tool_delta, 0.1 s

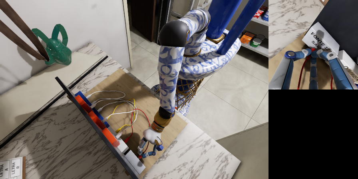R -4 707 55, -49 56 -66, -84 -13 52, 3, tips 0 -14 145, 2 1 140, -10 7 145. Base. Camera 772, -5 85 52, 100 6 0

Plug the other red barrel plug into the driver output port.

R502503506509504514497t500514493i494497497m512488491 B500500500
